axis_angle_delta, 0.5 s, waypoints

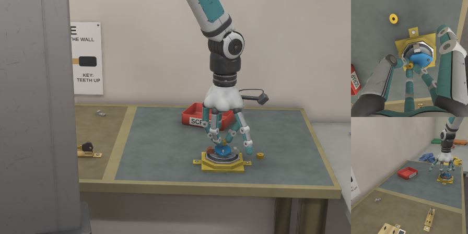R 240 -518 60, 0 0 -100, -17 99 0, 14, tips 0 -15 146, 89 -29 145, 9 12 146, -9 12 147, -90 -30 145. Camera -1098 -96 647, 91 -20 -35, -21 -98 1

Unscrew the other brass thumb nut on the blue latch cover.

position: 0.0 0.0 0.0; rotation: 0.02 0.01 -1.00 3.7; gripper: 1.6; thumb: 0.0 -0.2 0.0; index: 0.0 0.0 0.0; middle: 0.1 0.1 0.0; ring: 0.0 0.1 0.0; little: 0.0 0.0 0.0
